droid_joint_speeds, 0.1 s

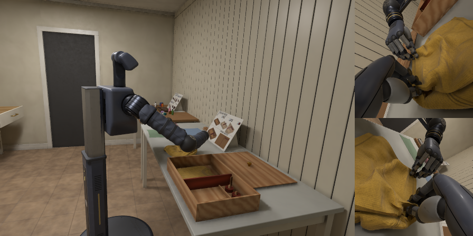R joints 47 34 -61 78 106 -43 -82, 591 -67 58, 32 32 -89, 0 94 34, 0, tips 15 39 125, 21 53 126, 3 49 126, -13 47 122, -27 49 109. L joints 58 38 -79 78 123 -34 -89, 591 68 59, 32 -33 -89, 0 94 -35, 0, tips 16 -41 125, 22 -54 127, 3 -49 127, -13 -47 122, -28 -49 109. Torso joints 723. Base. Camera -375 -1250 605, 55 81 -21, 83 -56 4

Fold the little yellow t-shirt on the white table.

[-0.01, -0.23, 0.10, -0.45, 0.11, -0.11, -0.37, 1.00, 0.000, 0.000, 0.000, 0.000, 0.000, 0.000, 0.000, 0.000, 0.000, 0.000, 0.000, 0.000, 0.000, 0.000, 0.000, -0.12, -0.23, 0.17, -0.43, 0.08, -0.14, -0.33, 1.00, 0.000, 0.000, 0.000, 0.000, 0.000, 0.000, 0.000, 0.000, 0.000, 0.000, 0.000, 0.000, 0.000, 0.000, 0.000, 0.000, 0.000, 0.000, 0.00]
